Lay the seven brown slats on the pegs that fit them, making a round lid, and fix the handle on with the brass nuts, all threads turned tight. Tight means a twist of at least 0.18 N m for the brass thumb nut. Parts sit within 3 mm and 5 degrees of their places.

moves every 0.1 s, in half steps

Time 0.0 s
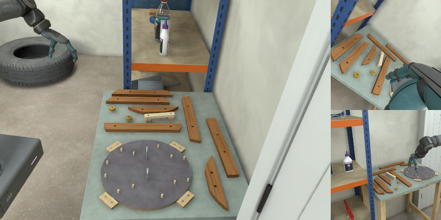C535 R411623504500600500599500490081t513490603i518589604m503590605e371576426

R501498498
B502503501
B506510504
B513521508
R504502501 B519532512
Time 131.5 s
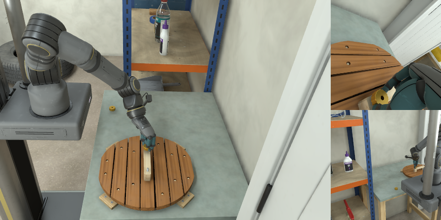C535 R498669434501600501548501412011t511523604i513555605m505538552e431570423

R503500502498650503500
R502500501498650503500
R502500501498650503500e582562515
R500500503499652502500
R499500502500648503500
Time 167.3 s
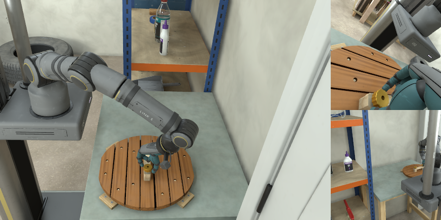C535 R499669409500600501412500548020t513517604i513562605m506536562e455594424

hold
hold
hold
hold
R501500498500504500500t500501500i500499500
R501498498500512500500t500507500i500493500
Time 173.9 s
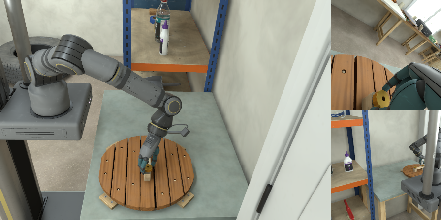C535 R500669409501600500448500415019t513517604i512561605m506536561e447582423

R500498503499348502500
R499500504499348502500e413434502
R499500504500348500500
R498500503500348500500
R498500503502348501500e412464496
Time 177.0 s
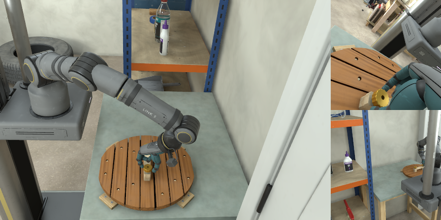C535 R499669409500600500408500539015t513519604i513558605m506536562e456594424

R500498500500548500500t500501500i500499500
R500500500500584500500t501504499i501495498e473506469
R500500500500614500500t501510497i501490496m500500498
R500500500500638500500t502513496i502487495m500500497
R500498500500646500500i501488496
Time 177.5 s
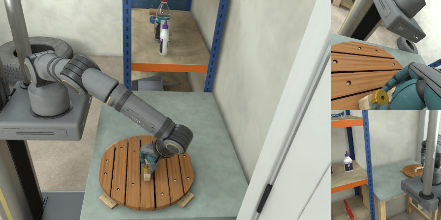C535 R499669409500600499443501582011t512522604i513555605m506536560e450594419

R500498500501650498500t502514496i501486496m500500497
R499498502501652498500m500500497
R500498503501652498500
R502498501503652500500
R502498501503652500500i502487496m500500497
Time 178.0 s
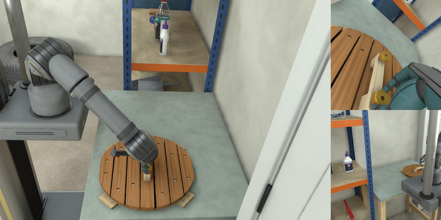C535 R500669409500600499542501591011t513522604i513555605m506536557e434580415

R500498500503650500500
R502498501500650500500
R502498501500650500500
R499498502499650502500m500501499
R499500502500650500500
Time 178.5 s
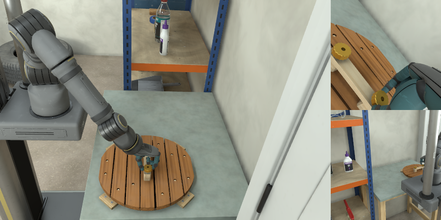C535 R500669409500600500600500510012t512521604i513554605m506536554e423567423

R499500502499650502500
R500498500500650500500
R502498501499648502500e555500527
R502498501499648502500
R500500503499648502500
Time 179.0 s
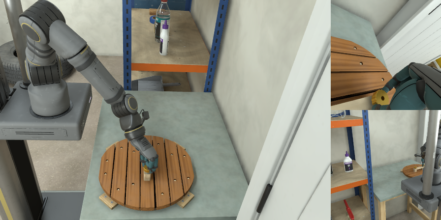C535 R500670409500600501559500419012t512522604i513555605m506537553e430564430

R500500503499650502500e579548495
R500500503499650502500
R502500504499650502500
R500500503499650502500
R502500504499650502500
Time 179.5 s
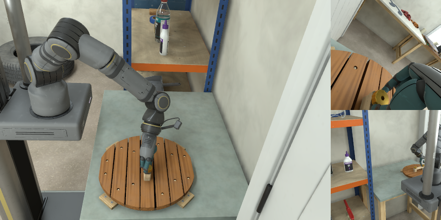C535 R499670409501600500461500408011t512522604i513555605m506537553e445575429

R502500501502648501500
R502500501502644501500
R502500501502622501500
R502500501499596502500
R502498501500576500500
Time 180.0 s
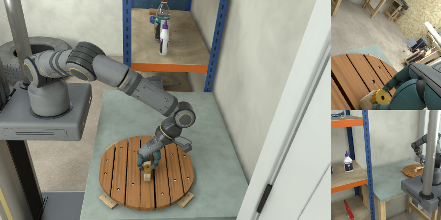C535 R499670409500600500403500476011t512522604i513555605m506537553e455589427

R502498501500566500500
R502498501500564500500
R502500501500564500500
R502500501500564500500
R500500500500564500500
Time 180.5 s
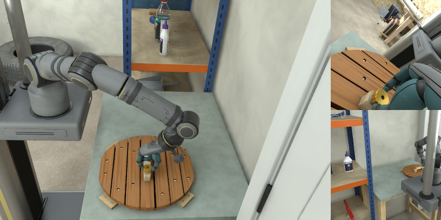C535 R499670409500600500402500522011t512522604i513556605m506537553e455594424

R500498500500562500500
R500498500500560500500e484516475
R502498501500544500500
Rt505513497m500501499
hold
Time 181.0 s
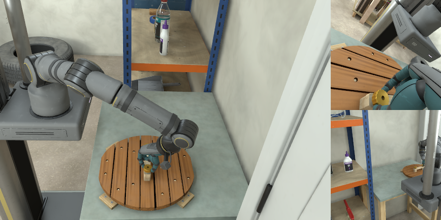C535 R499670409500600500415500553011t510522604i513556605m506537553e453597421

hold
hold
R502500501500502500500t505518495i502483495m500500501
R502500501500504500500t507529489i505473488
R502500501500508500500t507535483i506467482
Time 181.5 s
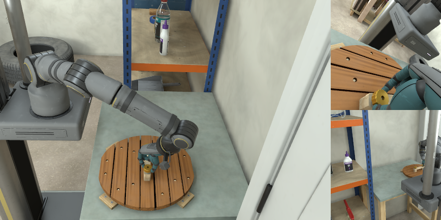C535 R499670409499600500417500556012t511522604i513555605m506538553e453598420

R502498501500514500500t508535483e493506490
R502498501498522499500t508536482i507466482
R500498500500530500500e478512476
R500500500500540500500m500500499e470516470
R500500500501550498500e464518462
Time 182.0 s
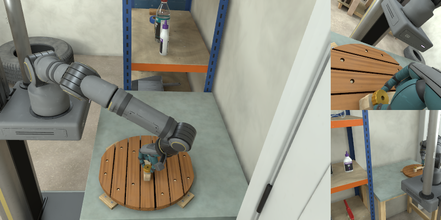C535 R499670409499600500425500566010t510523604i514554605m506538553e451599417

R502500501501556498500e456516462
R502498501500560500500t512536482e449516461
R502498501500560500500e448518460
R500498503500558500500e446518462
R502498501500542500500
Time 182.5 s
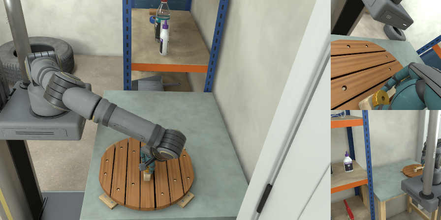C535 R499670409500600500458500591010t507523604i514554605m506538552e442603409

Rt515536481
R502498501500510500500
hold
Rt517537481
hold
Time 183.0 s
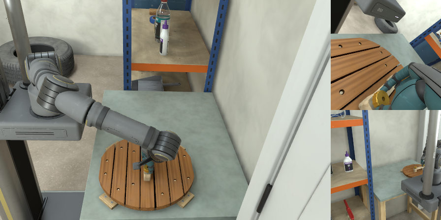C535 R499670409499600500467500595010t506523603i515554605m506538552e439603408

R502498501498508499500t518537480
R502500501498520499500e480508487
R502498501500530500500
R502500501500538500500t519537480e462510481
R502498501500534500500
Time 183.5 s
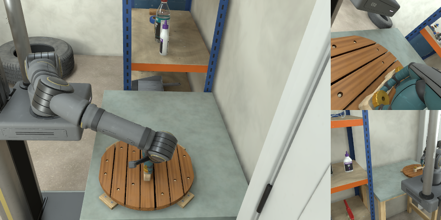C535 R499670409500600500477500597010t506523604i515554605m506538552e435604406

hold
R494498498500512500500i507469483
hold
Ri507470484
hold
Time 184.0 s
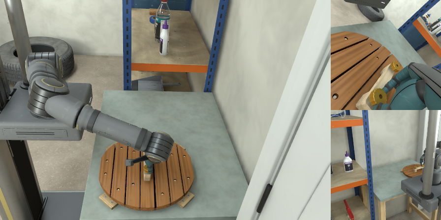C535 R500670410500600500489500599009t510523604i513553605m506538552e433605405

Rt513530488i505476490
Rt505511498i501491498
R491498498t500499500i500501500
R493496500t501499500
R496494499t501499499i500501499
R497478500500496500500t501499500i500501500
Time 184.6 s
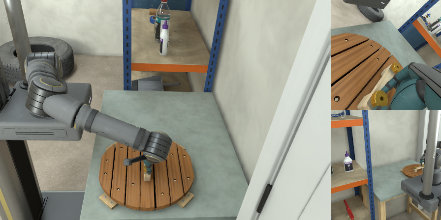C535 R499669409500600500489500599014t509520604i512556605m506538552e432604404

R499458502500490500500t501494500i500505500m500500502
R499430504500468500500t503489500i501512500m500499505
R499410504500442500500t503486500i501517500
R500402503500412500500t502486500i500516500m500500505
R502406501499394502500t501491500i500509500m499500505
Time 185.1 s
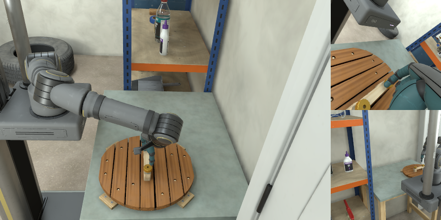C535 R499654410501600500458500591037t512506604i513574605m506537558e437600408

R502416501499388502500e575460560
R502428501499394502500m500499504e569432575
R501442498499414502500e553424578
R501456498500438500500e536432568
R500472497500464500500e522458544
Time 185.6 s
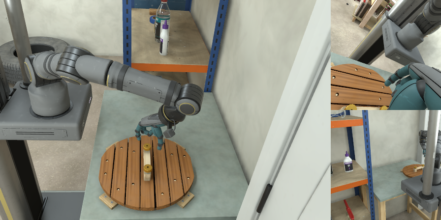C535 R499642410500600500413500549041t513502604i513575605m506536563e449588421

hold
hold
hold
hold
hold
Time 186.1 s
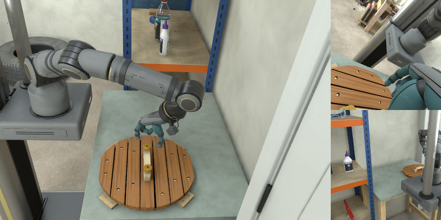C535 R499641409500600500411500545041t513502604i513575605m506536563e450586424

hold
hold
hold
hold
hold
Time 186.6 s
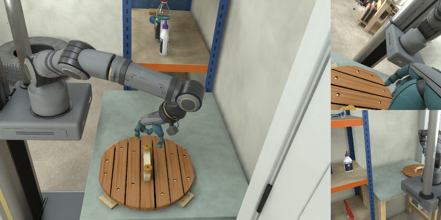C535 R499641409500600500411500545041t513502604i513575605m506536563e450586424

done
